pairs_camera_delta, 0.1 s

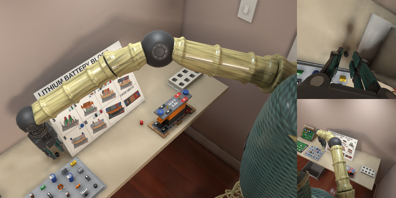R -368 197 1252, 10 57 82, 65 -66 37, 29. Camera 1964, 0 -67 -75

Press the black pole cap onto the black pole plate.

position x=+1 y=+6 z=+9
